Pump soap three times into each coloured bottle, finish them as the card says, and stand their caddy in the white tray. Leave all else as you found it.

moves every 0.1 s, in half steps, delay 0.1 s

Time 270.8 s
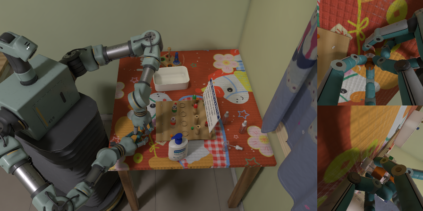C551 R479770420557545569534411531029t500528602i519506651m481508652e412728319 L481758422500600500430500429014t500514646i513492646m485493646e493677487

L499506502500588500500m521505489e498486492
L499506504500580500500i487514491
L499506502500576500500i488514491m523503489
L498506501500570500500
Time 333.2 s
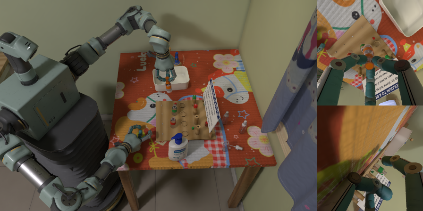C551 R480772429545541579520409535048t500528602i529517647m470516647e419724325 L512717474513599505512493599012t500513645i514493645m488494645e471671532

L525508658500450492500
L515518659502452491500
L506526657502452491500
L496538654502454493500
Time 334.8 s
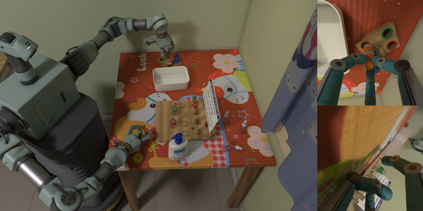C551 R480772428545541580520409535048t500528602i529517647m470516647e419724325 L511743551516597518437496578012t500512645i514493645m488494645e436704559

hold
hold
Lt500482490i475513483m524514483
L498498494504500499500t500487493i480510488m519511488
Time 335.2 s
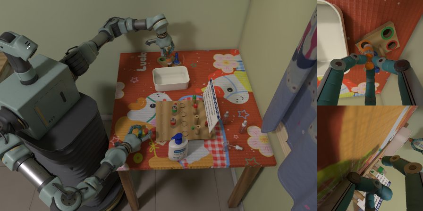C551 R480772429545541579520409535048t500528602i529517647m470516647e419724325 L511743551516597518437496578012t500513645i514493645m488494645e436704559

L498502488510498497500
L499508482514498498500
L500510479516498497500t500486493e510482499
L501512481514498498500
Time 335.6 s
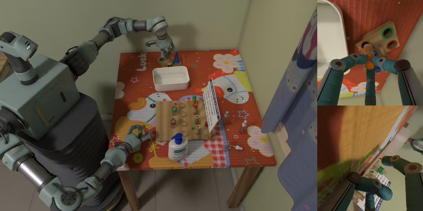C551 R480772429545541579520409535048t500528602i529517647m470516647e419724325 L511744549516596523436492577012t500513646i514493645m487494645e437703559

L498514486
Rt500500501 L497512490
L493508492
L494504495497500503500e504490499
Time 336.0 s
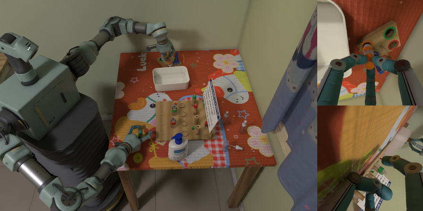C551 R480772428545541579520409535048t500528602i529517647m470516647e420724324 L512747547517595528436489576012t500513646i514493645m487494645e438702559

L499500502490500509500
L508498512484500515500
L514498519479500519500
L517498522475500522500
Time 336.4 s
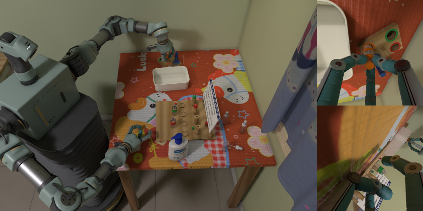C551 R480772428545541579520409535048t500529603i529517647m470516647e419724325 L512748548511597522436490576012t500513646i514493645m487494645e440700558

L520500523475500520500
L517504520478500517500
L513510517485500513500
L508514512490500509500
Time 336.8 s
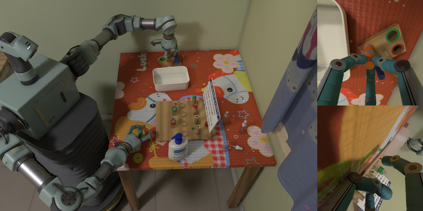C551 R480772429545541579520409535048t500529603i529517647m470516647e419724325 L515749551500600508437493578012t500513646i514493645m487494645e446697555

L502516508i481511488
L499512502
L498506499
hold
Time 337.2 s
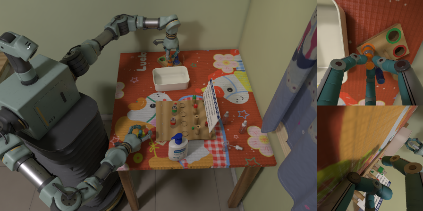C551 R480772429545541579520409535048t500529603i529517647m470516647e419724325 L516752552496600505438494578012t500513646i514494645m487494645e448697554

hold
hold
hold
hold
